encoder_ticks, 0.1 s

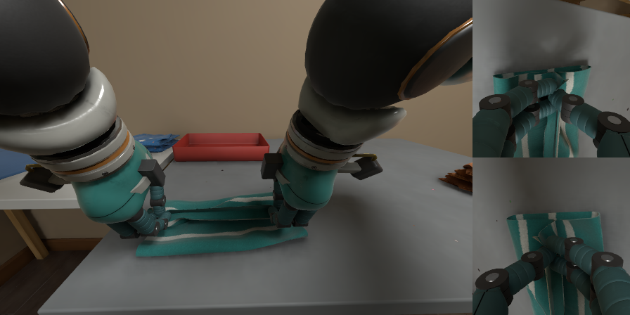R joints 93 48 -87 132 45 -87 -73, 416 -75 839, 48 1 -88, -88 -4 -48, 0, tips 0 -5 146, 12 3 146, -12 5 147. L joints 109 53 -109 138 -135 76 124, 399 126 837, 48 4 -88, 88 5 48, 0, tips 0 7 145, 12 -3 146, -12 -1 147. Torso joints 441. Base. Head 0 22. Camera 197 0 1018, 93 0 -37, 0 -100 0
3101,2592,1056,3552,2561,1054,1221,0,0,-5,146,12,3,146,-12,5,147,3291,2649,809,3623,515,2917,3462,0,0,7,145,12,-3,146,-12,-1,147,441,0,0,2048,2047,2298

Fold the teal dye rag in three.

3103,2594,1058,3554,2564,1052,1221,0,0,-11,143,12,12,145,-12,12,145,3294,2652,811,3626,519,2918,3460,0,0,12,143,12,-12,145,-12,-11,145,441,0,0,2048,2047,2298
